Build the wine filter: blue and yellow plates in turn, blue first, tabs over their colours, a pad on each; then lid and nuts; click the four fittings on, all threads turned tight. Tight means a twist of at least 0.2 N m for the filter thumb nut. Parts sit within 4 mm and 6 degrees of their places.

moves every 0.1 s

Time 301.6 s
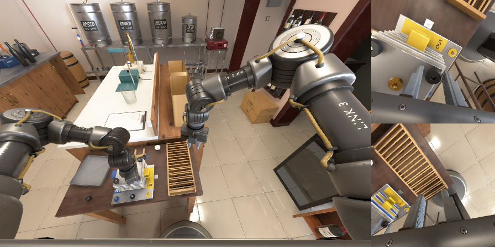C546 R508625335500600500597500475030e560523327 L437663311500600500549500413036e382567313 E500546

L501499500500437500464
L501499500500457500500
L501500500499480500500
L500500499499495500500
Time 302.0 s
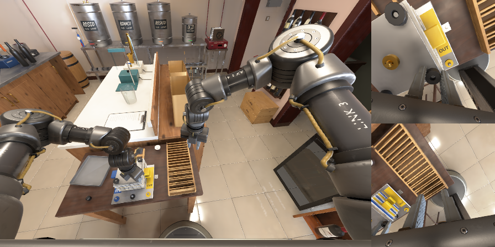C546 R508625335500600500597500475030e560523327 L437663311500600500585500447025e382568313 E500546

hold
L500500499500500500500
hold
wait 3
L500500499500525500500
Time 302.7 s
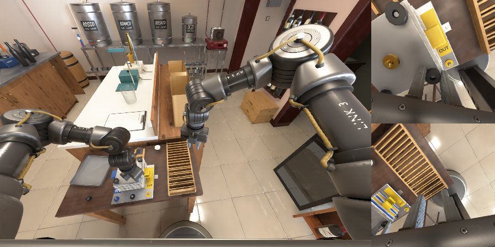C546 R508625335500600500597500475030e560523327 L437663311500600500584500446025e382568313 E500546

L500500499500550500500e502496502
L500500499500565500500
L500500500500567500500
L500500500500567500500
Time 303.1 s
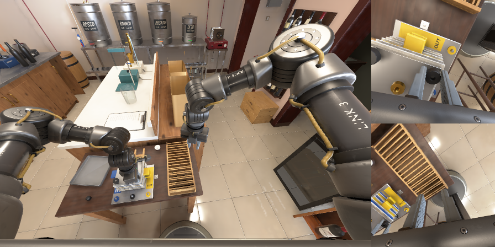C546 R508625335500600500597500475030e560523327 L437663311500600500514500401025e382567314 E500546

L499500500500567500500e502495502
L499500500500566500500
L499500501500567500500
L499500501500566500500e502497501
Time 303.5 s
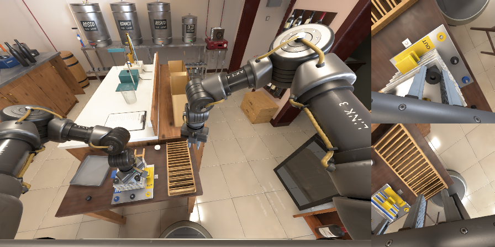C546 R508625335500600500597500475030e560523327 L437663311500600500431500427025e383565314 E500546

L500500501500566500500
L500500502500566500500e503494503
L500500502500566500500
L500500502500567500500
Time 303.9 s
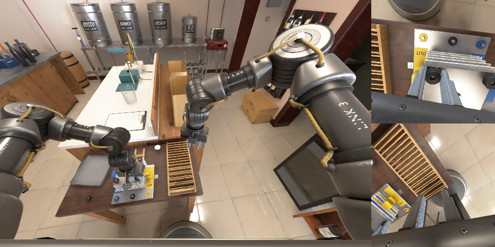C546 R508625335500600500597500475030e560523327 L437663311500600500400500508025e384564315 E500546

L501500502500566500500e503497502
L501500502500566500500
L501500502500567499500e504494502
L502500502500567499500
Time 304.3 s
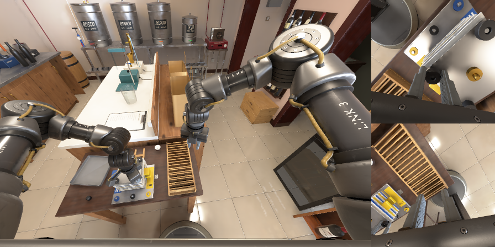C546 R508625335500600500597500475030e560523327 L437663311500600500444500583025e385563316 E500546

L502500501500567499500
L502500501500567500500
L502500501500567500500e504497502
L502500501499567500500
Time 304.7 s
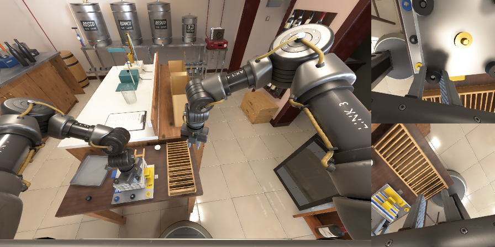C546 R508625335500600500597500475030e561523327 L437663311500600501531499595025e385561316 E500546

L502500500499566500500e503494503
L502500500499567500500
L502500500499563500511
L502500499500543500500
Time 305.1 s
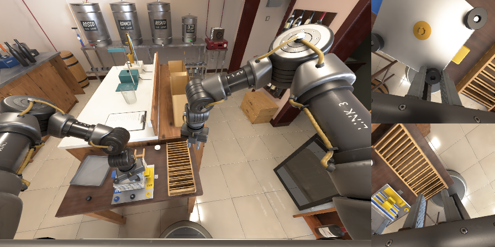C546 R508625335500600500597500475030e560523327 L437663311500600500592500539025e386560317 E500546

L502500499500517500500
L501500499499481500500
L500500500499452500500e501500500
L500500500500436500500
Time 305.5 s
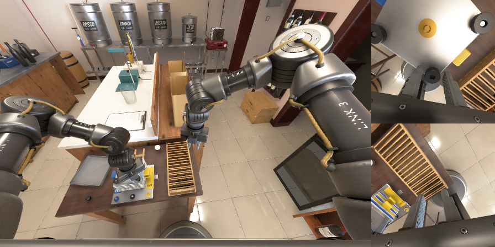C546 R508625335500600500597500475030e560523327 L437663311500600500575500566036e385560317 E500546

L500500500500433500500
L500500500500433500500
L500500500500433500500e499503499
L500500500500434500500
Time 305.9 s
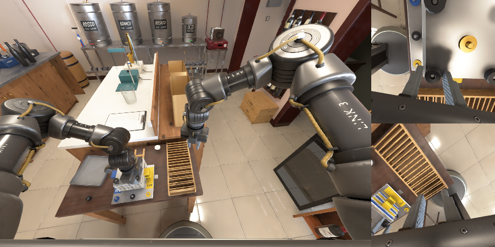C546 R508625335500600500597500475030e560523327 L437663311500600500495500600036e385562316 E500546

L500500500500434500500
L500500499500433500500
L500500499500433500500e499503499
L500500500500434500500
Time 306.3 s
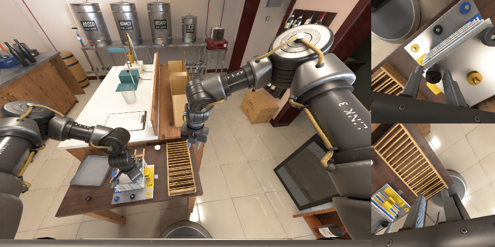C546 R508625335500600500597500475030e560523327 L437663311500600500419500558036e384563315 E500546

L500500501500433500500
L500500500500434500500
L500500500500433500500e499502499
L500500499500433500500
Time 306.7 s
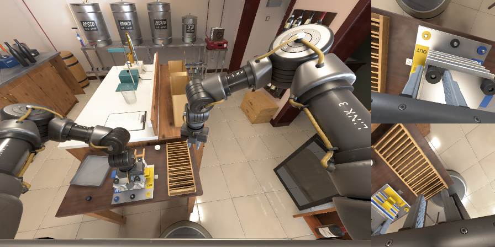C546 R508625335500600500597500475030e560523327 L437663311500600500404500472036e383565315 E500546

L501500500500433500500
L501500499500433500500
L500500500500434500500e499503499
L500500500500434500500
